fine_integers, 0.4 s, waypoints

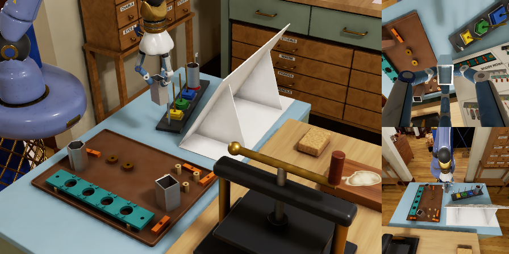R 506 132 1010, 0 0 -100, 75 66 0, 29, tips 0 -24 145, 20 11 145, -18 10 144. Base. Camera 1264 -802 1660, -48 68 -56, 83 56 -3
50624,13227,101014,-12979,-28596,58,2907,0,-2364,14545,2033,1128,14506,-1809,1010,14426,0,0,0

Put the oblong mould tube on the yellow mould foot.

48173,21532,104773,-6048,-30747,5,1479,0,-1066,13959,673,-108,13706,-764,368,13884,9,3,-1
